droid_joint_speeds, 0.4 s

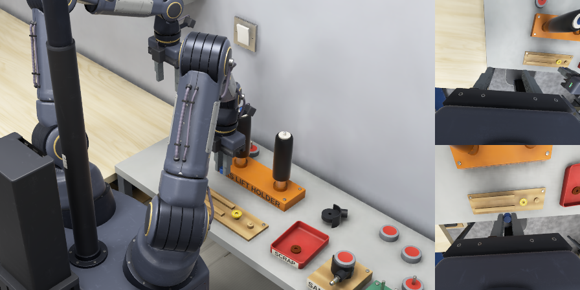R joints -48 42 -22 105 -4 46 33, 402 -7 143, 0 0 -100, 0 -100 0, 17. L joints -12 15 -7 95 -19 72 11, 442 236 285, 0 0 -100, -1 -100 0, 66. Torso joints 541. Base. Camera -648 -991 1240, 59 56 -58, 70 -72 1

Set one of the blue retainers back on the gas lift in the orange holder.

[0.03, -0.28, -0.04, -0.44, -0.06, 0.69, -0.12, 1.00, 0.00, 0.00, 0.00, 0.00, 0.00, 0.00, 0.00, 0.40, 0.000, 0.000, 0.000, 0.000]
